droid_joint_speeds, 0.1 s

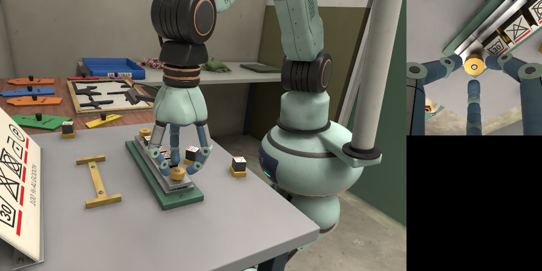R joints -40 24 94 -7 55 -169, 384 326 68, -1 0 -100, -84 -54 1, 34, tips 0 -26 147, 21 12 147, -22 12 147. Torso joints 228. Base. Camera 443 774 323, -20 -90 -39, -98 19 8

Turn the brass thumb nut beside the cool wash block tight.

[0.00, 0.03, 0.01, 0.00, -0.03, 0.00, 0.77, 0.000, 0.010, -0.005, -0.012, -0.004, -0.003, 0.017, -0.005, -0.005, 0.000, 0.000, 0.000, 0.00]
